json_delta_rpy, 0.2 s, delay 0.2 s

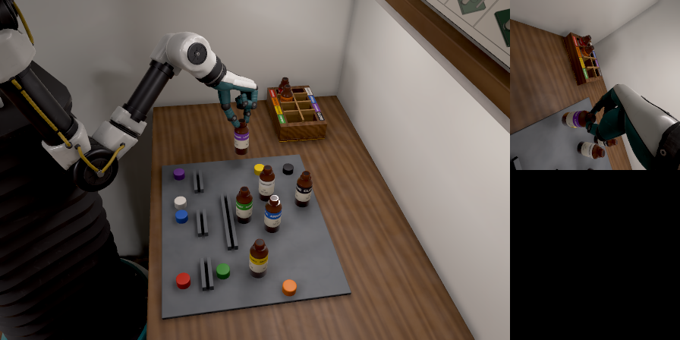R 443 -325 149, -2 -32 -95, 100 -7 0, 7, tips 15 29 124, 16 59 126, 6 44 65, -10 41 57, -21 40 52. Base. Camera -144 -911 735, 55 50 -67, 70 -72 3

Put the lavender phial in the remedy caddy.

{"arm": {"position": {"x": 47.3, "y": 0.5, "z": 5.5}, "rotation": {"roll": 0.2, "pitch": -0.4, "yaw": 2.4}, "grip": 0.00}}
